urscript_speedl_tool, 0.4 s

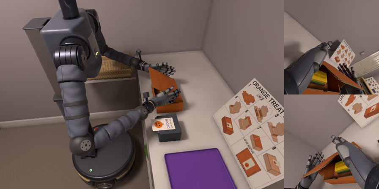R 88 648 775, 5 2 100, 100 7 -5, 29, tips 56 104 75, 27 143 97, 4 153 102, -17 146 97, -41 127 77. L 91 639 891, 29 1 -96, -96 -2 -29, 30, tips 55 -103 76, 27 -143 97, 4 -153 102, -18 -144 97, -38 -125 82. Base. Camera 1602, -2 67 74, 100 3 0

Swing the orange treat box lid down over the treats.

speedl(in_tool([0.031, 0.022, -0.076, 0.05, -0.01, 0.06]), a=5) # right
rq_move(177) # right
set_thumb([0.000, 0.000, 0.000]) # right
set_index([0.000, 0.000, 0.000]) # right
set_middle([0.000, 0.000, 0.000]) # right
set_ring([0.000, 0.000, 0.000]) # right
set_little([0.003, -0.003, 0.008]) # right
speedl(in_tool([-0.013, 0.012, -0.049, -0.25, -0.03, -0.15]), a=5) # left
rq_move(178) # left
set_thumb([0.001, 0.000, -0.002]) # left
set_index([0.000, 0.000, 0.000]) # left
set_middle([0.000, 0.000, 0.000]) # left
set_ring([0.000, 0.000, 0.000]) # left
set_little([-0.001, 0.001, 0.003]) # left
set_base([0.000, 0.000, 0.000])
